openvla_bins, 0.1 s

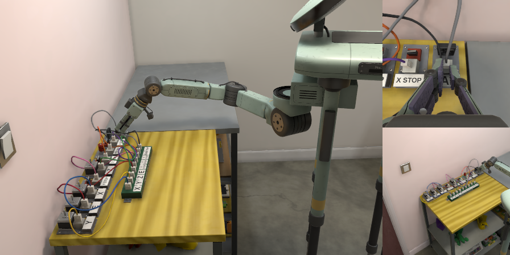R -311 -1 1721, -61 71 36, 1 -45 89, 11. Base. Camera 754, -5 -91 -42

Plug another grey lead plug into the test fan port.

128 128 128 128 128 128 0 128 128 128
